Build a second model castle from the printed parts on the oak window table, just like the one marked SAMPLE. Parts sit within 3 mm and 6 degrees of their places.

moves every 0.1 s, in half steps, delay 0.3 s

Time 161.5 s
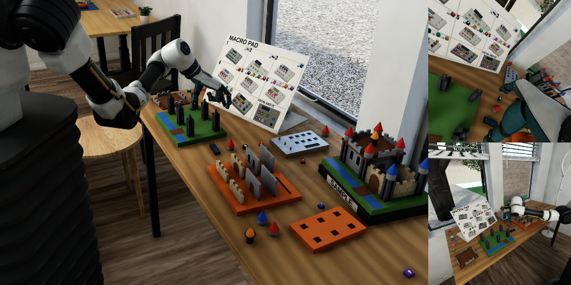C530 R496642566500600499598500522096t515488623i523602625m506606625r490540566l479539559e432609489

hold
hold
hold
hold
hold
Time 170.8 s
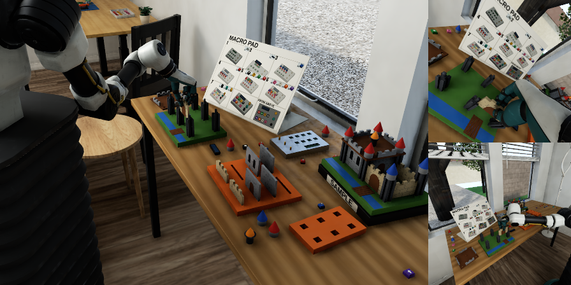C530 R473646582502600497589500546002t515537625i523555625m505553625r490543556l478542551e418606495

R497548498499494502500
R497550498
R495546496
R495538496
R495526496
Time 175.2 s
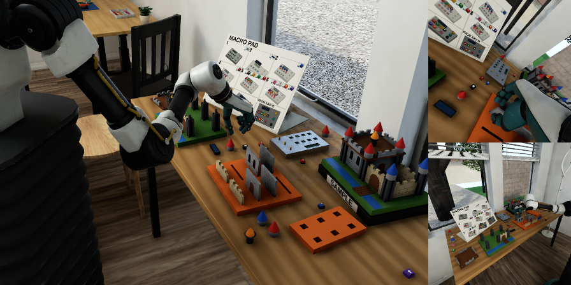C530 R519647530500600499592500538022t515528625i524566625m506565625r490540566l479539559e457613447

hold
hold
hold
R495516496
R495534496
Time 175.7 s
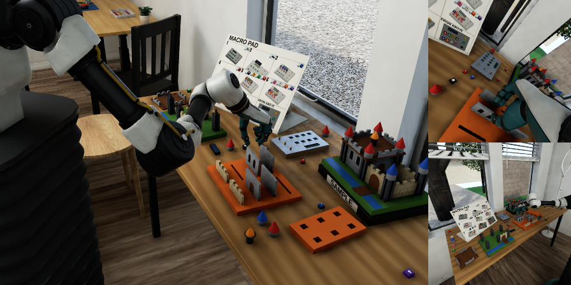C530 R529649518500600500594500535022t515528625i524566625m506565625r490540566l479539559e467605434

R495544496
R496542499
R496536499
R496530499
R495524496
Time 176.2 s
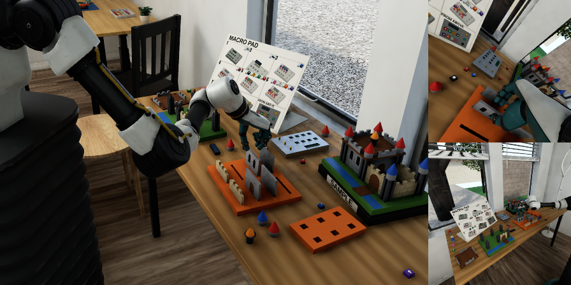C530 R529655518500600499594500535022t515528625i524566625m506565625r490540566l479539559e465608435

R495518496
R495512496
hold
R497500498
hold
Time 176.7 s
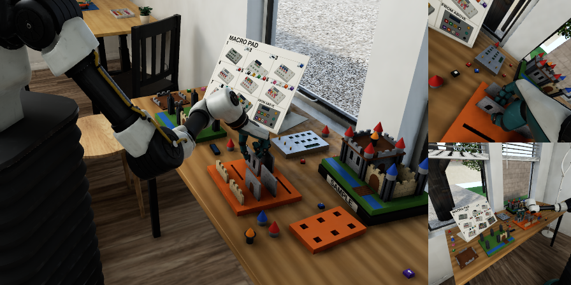C530 R529662518500600499594500535022t515528625i524566625m506565625r490540566l479539559e461610437

hold
Rt500506500i500495500m500495500
hold
Rt500506500i500495500m500495500
Rt500506500i500495500m500495500
Rt500505500i500495500m500495500
Rt500506500i500495500m500495500
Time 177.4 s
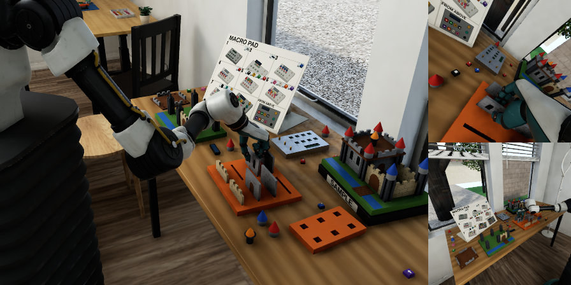C530 R529663518500600500594500535013t515533625i524561625m506561625r490540566l479539559e461610437

Rt500506500i499495500m500495500
Rt500503499i499499500m500499500
Rt500508497i499498499m500498498r500500499
Rt501512495i499496498m499496497r500500497l500501498
Rt501514495i499494498m499494497l501500497
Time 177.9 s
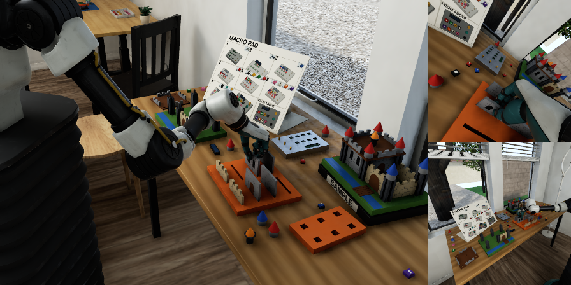C530 R529662518500600500594500535003t515538626i524556626m506556626r490540566l479539559e461610437

Rt501512496r500500497l501501497
R494486498i499494498r500500497l501501497
R494466498r500500497
R490448507r500500497l500500498
R480442523500502500500r500500497l500500498
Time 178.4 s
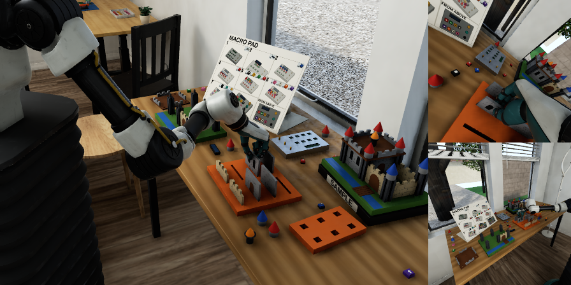C530 R529662518500600500594500535002t515540625i524556626m506556625r490540563l479540556e461610437

R464446545500504500500
R447460568500504500500r500501497l500501498
R437472578500504500500
R437476578500504500500
R445480566r499501499l500501499
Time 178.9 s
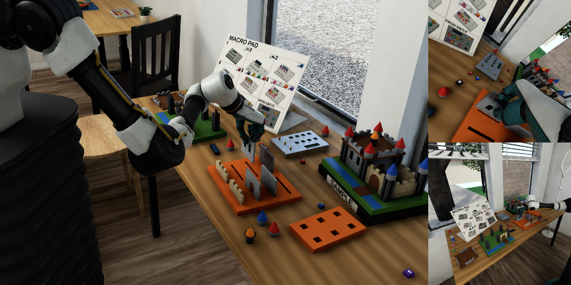C530 R524650524500600500594500533001t515539625i524556626m506556625r490540559l479540553e462610440

R458484549498502499500
R473492530
R486496512r500502499
hold
hold
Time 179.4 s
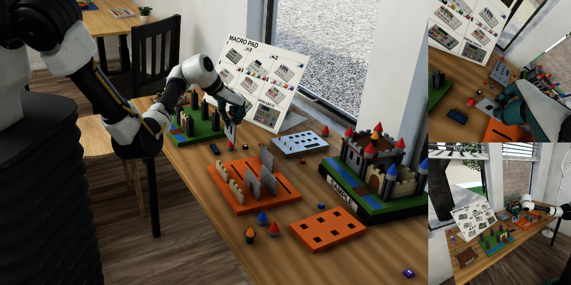C530 R512645541500600500595500530001t515539625i524556626m506556625r490542556l478542551e448615462

hold
B501501501
R494500501500500500500 B506505510
B516512525
B526519540
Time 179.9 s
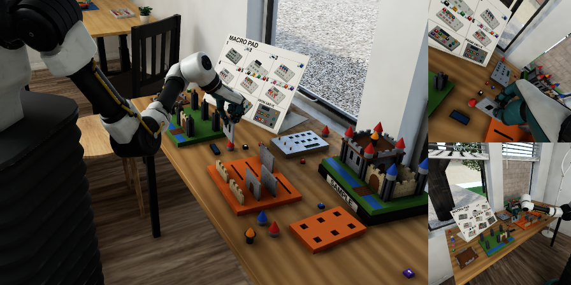C530 R511644542500600500595500530001t515539625i524556626m506556625r490543556l478542551e447615464

B532523548
B531523547
B525518538
B513510521
hold
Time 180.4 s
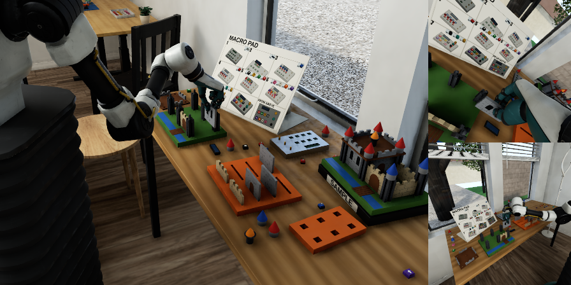C530 R493645573500600499591500542001t515539625i524556626m506556625r490543556l478542551e440615484

R505498482
hold
hold
hold
hold
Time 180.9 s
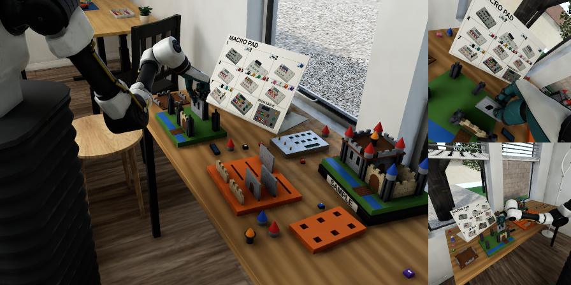C530 R485644583500600500589500546001t515539625i524556626m506556625r490543556l478542551e436615495

hold
hold
hold
hold
R494476500500500500500
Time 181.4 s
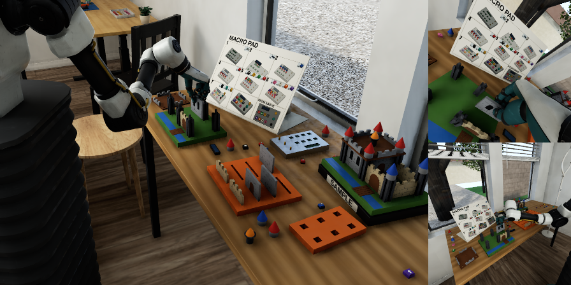C530 R484645585500600500589500546001t515539625i524556626m506556625r490543556l478542551e435615496

R488452505
R469442523501502499500i498493497
R448450541
R430464557502504496500
R424478562502504496500
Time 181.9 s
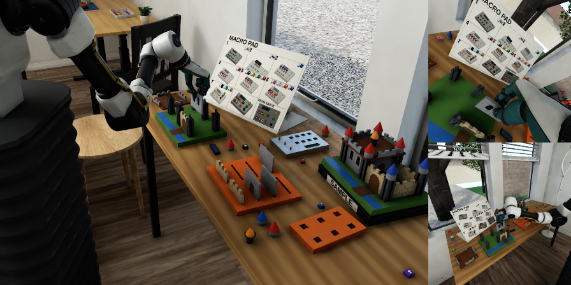C530 R484638585500600500589500546001t515539625i524556626m506556625r490543556l478542551e436615497

R424490562502504496500
R431496558502504496500
R452514536
R474526516
R490524504
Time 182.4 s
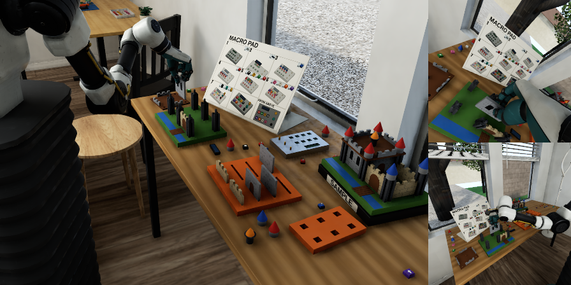C530 R467631600502600501591497542001t515539625i523556625m506556625r490543556l478542551e419611513

hold
R496500498
hold
hold
hold
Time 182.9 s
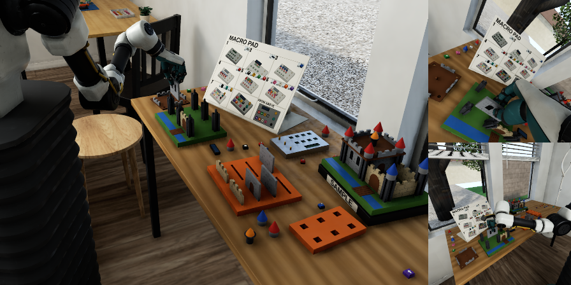C530 R463635604503600501591497541001t515539625i523556625m506556625r490543556l478542551e414610516

R494504500
R494510503497498500500
R494516503
R496518501
R494518500
R496516498
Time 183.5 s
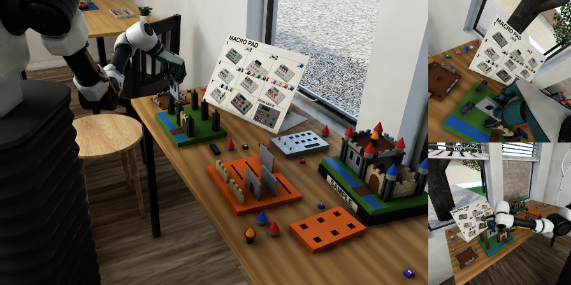C530 R463636604503600501591497542001t515539625i523556625m506556625r490543556l478542551e413610516

R494514497
R496514498
R496512498
R496512498
R494514497
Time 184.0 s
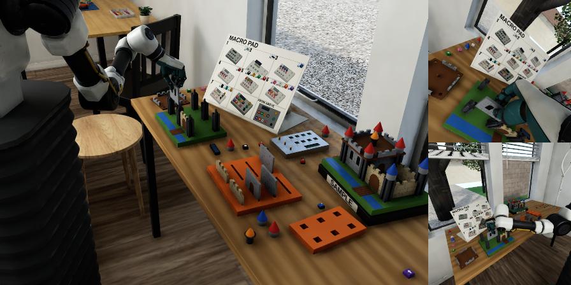C530 R463640605503600500591497542001t515539625i523556625m506556625r490543556l478542551e413610516

R494514497t500512496i499494498
R496510498
R496504498
hold
hold
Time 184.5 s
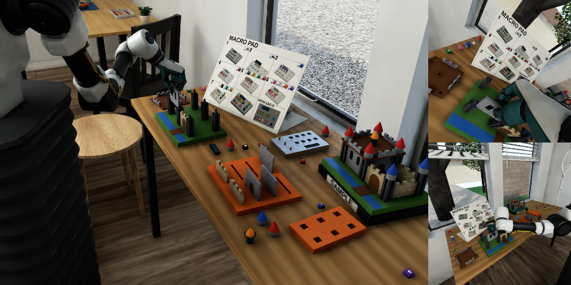C530 R463644605503600500591497542001t515539625i523556625m506556625r490543556l478542551e413611515

hold
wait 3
R494516500500500500500
R494532500
R494546497
R496550496500500500500
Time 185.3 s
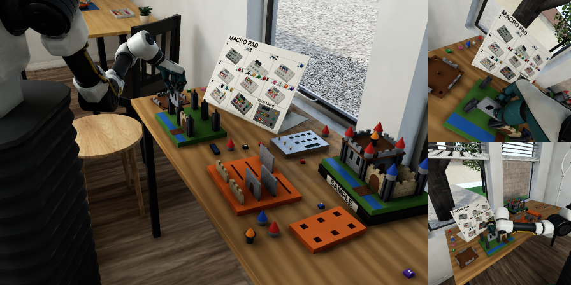C530 R463644605503600500591497542001t515539625i523556625m506556625r490543556l478542551e413611515

R496546498
R496536498
R496526498
R494518497
R494510497
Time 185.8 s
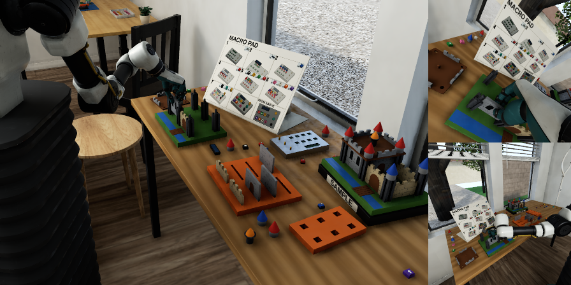C530 R463655605502600500591498541001t515539625i523556625m506556625r490543556l478542551e413611514

hold
hold
Rt500506498i500497499m500497499
Rt500499500i500499500m500499500
Rt500498500i500502500m500502500
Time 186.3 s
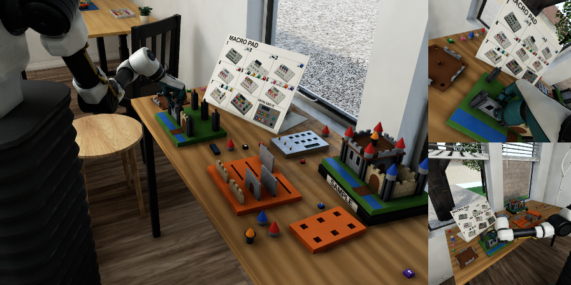C530 R462659605502600500591498541001t514539625i523556625m506556625r490543556l478542551e413611514

Rt500496500i500504500m500505500
R496502498t500489500i501511500m500511500r500499502l500499501
Ri500510500m500509500r500496503l500500503
Rt501494500i500505500m500504500r500499505l500499504
Rr500499503l501497504
Rr500501505l501498505
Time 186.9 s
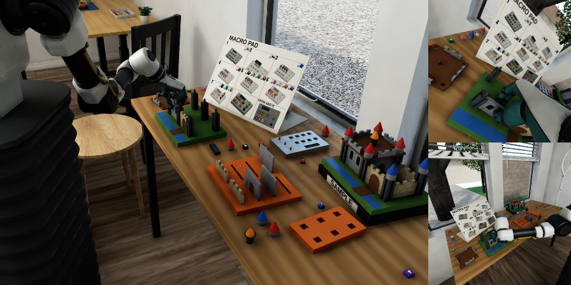C530 R462659605502600500591498541012t514534625i524561625m506561625r490543556l478542551e413611514

hold
R497486497r500501503
R497462497r500500502l500500502
R496438493
R495428486
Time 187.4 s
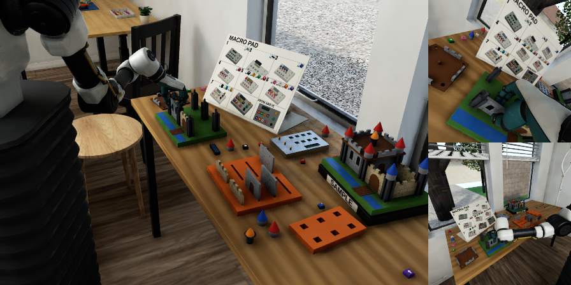C530 R462659605502600500591498541023t515528625i524566625m506566625r490541563l479539558e413611514

R498438463497498500500r500499501
R503460429493496498500
R505486403492494497500
R507502390490494495500
R507512387490496495500
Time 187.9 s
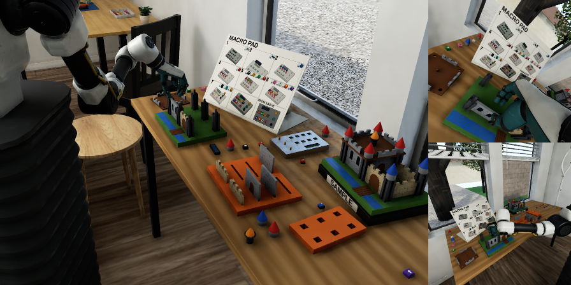C530 R463645602502600500591498542023t515528625i524566625m506566625r490541565l478539560e414612513

R507516384492496497500
R506516386492494497500
R506514386490494495500
R506516386489494497500
R504516387490496498500
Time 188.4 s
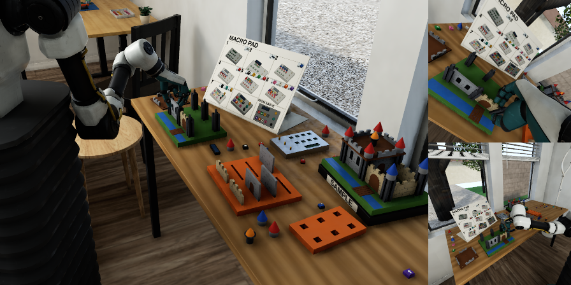C530 R466645574505600493589498545023t515528625i524566625m506566625r490540566l478539560e417621490

R504516390492496497500
R504516390492496497500
R502514405492496497500
R498510428493496498500
R497508456
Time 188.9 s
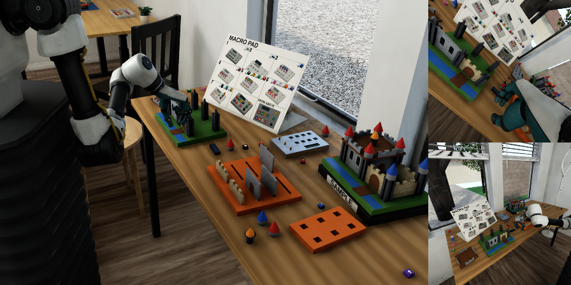C530 R469648545508599486587499549023t515528625i524566625m506566625r490540566l478539560e426622461

R494506481
hold
R493502501500498500500
hold
hold
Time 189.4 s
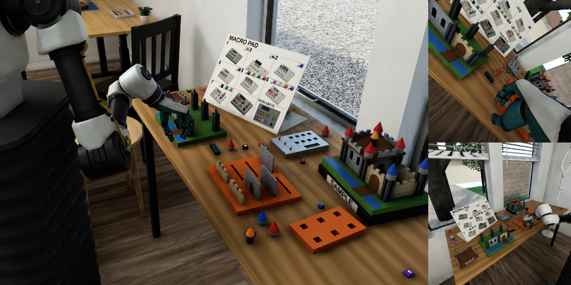C530 R471650528510598482586500551023t515528625i524566625m506566625r490540566l478539560e433616443

R492504500 B500499499
B502493493
B504482483
B506470472
B507461464
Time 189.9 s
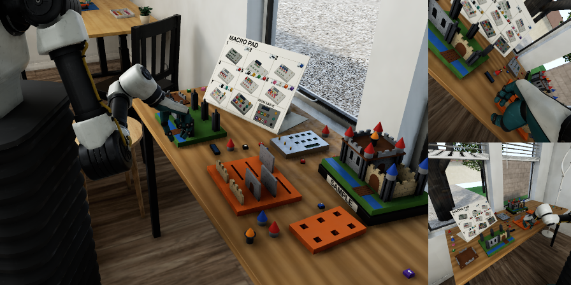C530 R471650528510598482586501551023t515528625i524566625m506566625r490540566l478539560e433616443

B507458460
B507459462
R487498499 B506466468
B504478478
B502490490
